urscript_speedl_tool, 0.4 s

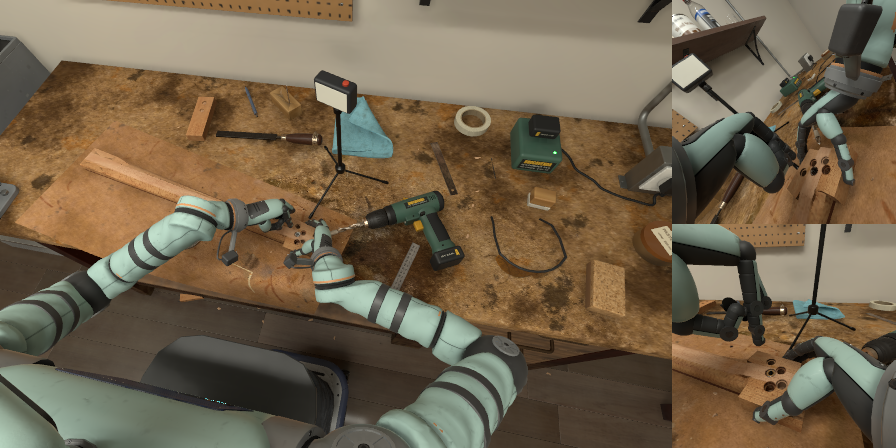R -106 724 332, -64 71 30, 42 0 91, 67, tips 14 -2 105, 17 78 106, 3 78 106. L -128 662 338, 33 94 9, -79 33 -51, 0, tips 18 -37 68, 15 -40 105, 5 -37 63. Base. Camera 750, -3 89 45, 100 4 0

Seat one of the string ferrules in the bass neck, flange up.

speedl(in_tool([0.000, 0.000, 0.000, 0.00, 0.00, 0.00]), a=5) # right
rq_move(89) # right
set_thumb([0.000, 0.000, 0.000]) # right
set_index([0.000, 0.000, 0.000]) # right
set_middle([0.000, 0.000, 0.000]) # right
speedl(in_tool([0.000, -0.002, 0.044, 0.00, 0.00, 0.00]), a=5) # left
rq_move(255) # left
set_thumb([0.000, 0.000, 0.000]) # left
set_index([0.000, 0.000, 0.000]) # left
set_middle([0.000, 0.000, 0.000]) # left
set_base([0.000, 0.000, 0.000])
